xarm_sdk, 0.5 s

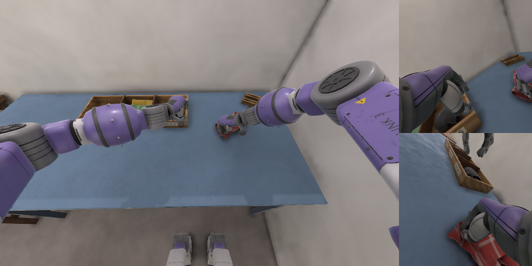R 552 -129 14, 2 1 -100, 61 79 2, 1, tips 14 40 123, 21 55 125, 4 55 125, -13 50 122. L 572 67 148, 33 -24 -91, -91 17 -37, 31, tips 15 -24 124, 21 -70 126, 4 -70 125, -13 -70 122. Base. Head 0 54. Camera 122 0 600, 59 0 -81, 0 -100 0
right.set_servo_cartesian([551.6, -129.4, 14.3, 179.0, 0.4, 142.0])
right.set_gripper_position(7)
right.move_thumb(14.1, 39.5, 123.4)
right.move_index(20.8, 55.3, 124.8)
right.move_middle(4.3, 55.4, 125.0)
right.move_ring(-12.6, 50.4, 121.7)
left.set_servo_cartesian([572.0, 66.7, 147.8, -157.7, -9.3, -104.2])
left.set_gripper_position(274)
left.move_thumb(14.6, -23.8, 124.5)
left.move_index(21.2, -69.8, 125.6)
left.move_middle(3.9, -69.7, 125.4)
left.move_ring(-12.6, -70.4, 121.8)
base.move(0.0, 0.0, 0.0)
head.move(0.0, 54.0)

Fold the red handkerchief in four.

right.set_servo_cartesian([529.6, -119.9, 11.8, 179.2, 0.1, 157.2])
right.set_gripper_position(25)
right.move_thumb(15.1, 37.9, 123.9)
right.move_index(20.8, 54.9, 124.8)
right.move_middle(4.3, 55.7, 124.7)
right.move_ring(-12.6, 50.7, 121.7)
left.set_servo_cartesian([572.1, 66.7, 147.7, -157.7, -9.2, -104.2])
left.set_gripper_position(272)
left.move_thumb(14.7, -23.6, 124.5)
left.move_index(21.1, -69.0, 125.5)
left.move_middle(3.9, -69.8, 125.4)
left.move_ring(-12.5, -69.6, 121.8)
base.move(0.0, 0.2, 0.0)
head.move(-0.1, 54.0)
